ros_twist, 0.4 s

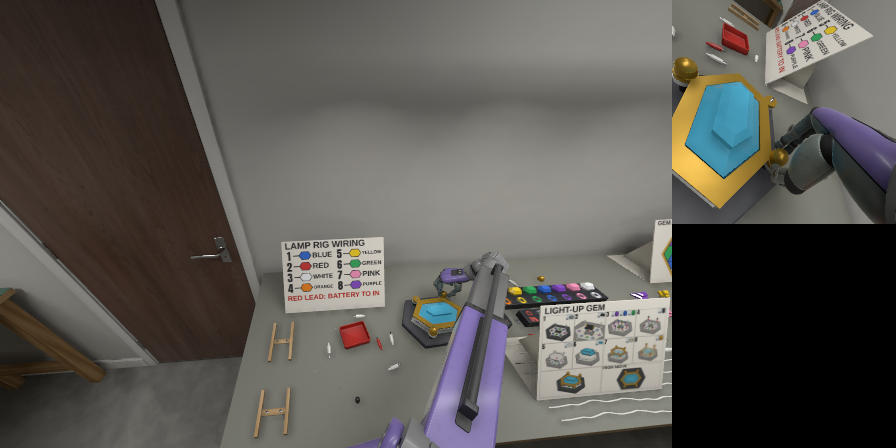R 529 -412 939, 0 0 -100, 58 81 0, 21, tips 14 29 122, 24 64 123, 6 65 123, -8 31 78, -18 32 70. Base. Camera 42 150 1703, 80 -17 -57, -21 -98 0

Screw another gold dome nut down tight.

twist: {linear: {x: 0.000, y: -0.001, z: -0.001}, angular: {x: 0.00, y: 0.00, z: -0.80}}
gripper: {position: 0.004}
thumb: {thumb_x: 0.005, thumb_y: 0.031, thumb_z: -0.009}
index: {index_x: -0.001, index_y: -0.007, index_z: -0.001}
middle: {middle_x: 0.000, middle_y: -0.007, middle_z: -0.004}
ring: {ring_x: 0.000, ring_y: -0.002, ring_z: -0.009}
little: {little_x: 0.002, little_y: -0.003, little_z: -0.009}
cmd_vel: {linear: {x: 0.000, y: 0.000}, angular: {z: 0.000}}
